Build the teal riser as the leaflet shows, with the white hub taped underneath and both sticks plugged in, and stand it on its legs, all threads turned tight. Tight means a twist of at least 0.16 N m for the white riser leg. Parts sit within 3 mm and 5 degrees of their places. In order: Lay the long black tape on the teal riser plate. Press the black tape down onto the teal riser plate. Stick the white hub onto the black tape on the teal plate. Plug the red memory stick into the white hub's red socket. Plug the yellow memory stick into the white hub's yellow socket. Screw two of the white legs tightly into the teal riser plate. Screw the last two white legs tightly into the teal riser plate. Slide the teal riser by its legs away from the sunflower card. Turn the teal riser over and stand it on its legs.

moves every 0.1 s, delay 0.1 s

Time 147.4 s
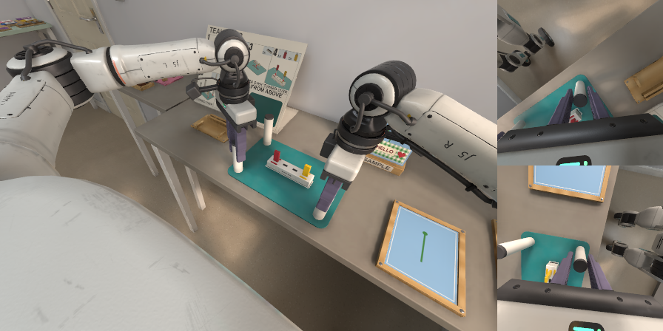C547 R545598316500600500443500418036e588544255 L493598354500600500454500589036e420535333

R500500500500477500500 L500500500500477500500
R500500500500454500500 L500500500500454500500e499498500
R500500500500446500500 L500500500500446500500
R500500500500446500500 L500500500500446500500
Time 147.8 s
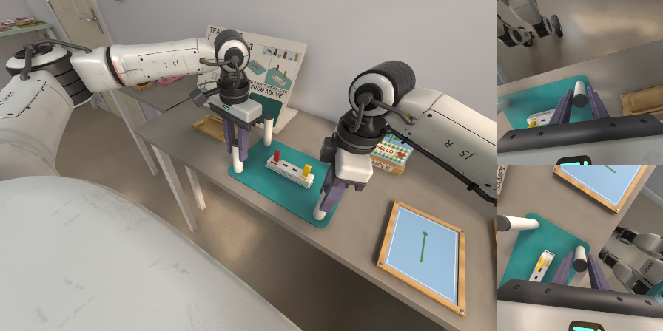C547 R545598316500600500495500400036e588542256 L492598354500600500414500551036e420535334

R500500500500446500500 L500501500500446500500
R500500500501446500500 L500500500500446500500e499499500
R501500500501446500500 L500500500500446500500
R501500500500446500500 L500500500500446499500
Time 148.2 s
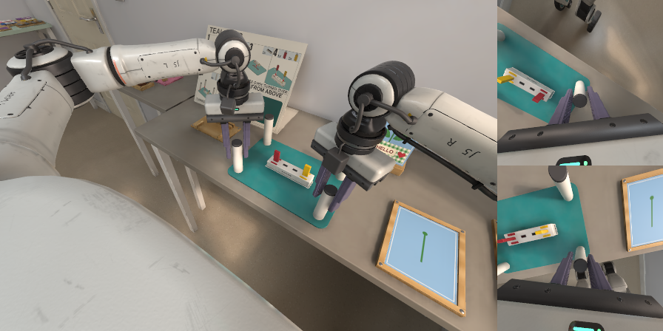C547 R545598315500600500570500429036e589541255 L492598354500600500404500471036e420535334

R500500500500446500500 L500500500500446499500
R499500500500446500500 L500500500500446500500e500497501
R500500500500446500500 L500500500500446500500
R500500500500446500500 L500500500500445500500
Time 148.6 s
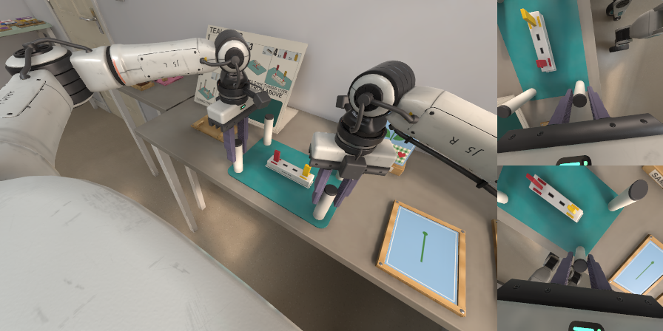C547 R545598315500600500600500504036e589539255 L492598354500600500456500410036e420534334

R500500500500446500500 L500500500499445500500
R500500500500445500500 L500500500500446499500
R500500500500446500500 L500500500500446500500
R500500500500446500500 L500500500500446500500e501497501
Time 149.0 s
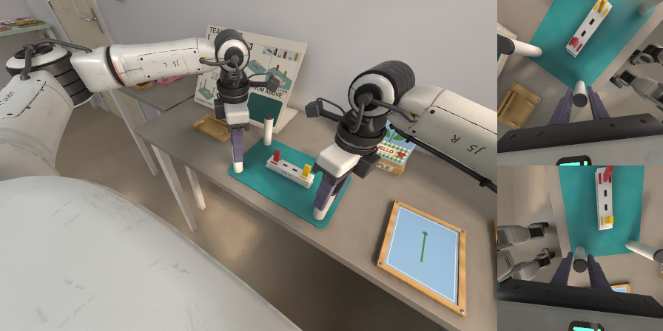C547 R545598315500600500564500577036e589538255 L492598354500600500538500407036e420535334

R500500500500446500500 L500500500500446500500
R500500500500446500500 L500500500500446500500
R500500500500446500500 L500500500500446500500
R500500500500446500500 L500500500500446500500
